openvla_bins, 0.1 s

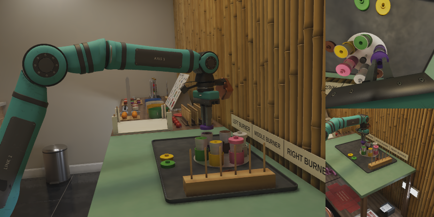R 168 53 1120, 6 99 15, -44 -11 89, 16. Base. Camera 1168, -6 -99 -15

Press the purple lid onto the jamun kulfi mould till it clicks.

128 128 128 128 128 128 22 128 128 128
